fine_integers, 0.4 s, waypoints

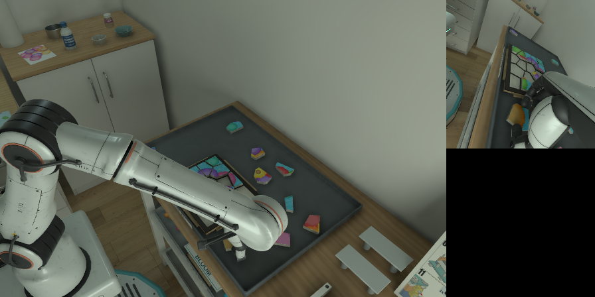R 480 -222 17, 0 0 -100, 37 93 0, 27, tips 22 33 159, 23 101 161, 9 62 104, -14 57 92, -30 56 83. Base. Camera 194 -623 807, 41 61 -68, 82 -58 -3
48026,-22248,1747,-5913,-30819,58,2730,2237,3260,15869,2273,10072,16051,872,6167,10368,-1404,5710,9210,-3043,5550,8339,0,0,0

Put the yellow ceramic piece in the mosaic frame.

48092,-22254,1109,-5945,-30814,48,2448,2340,3521,15413,2265,10141,15914,871,6175,10534,-1402,5708,9362,-3040,5540,8478,-10,6,-1
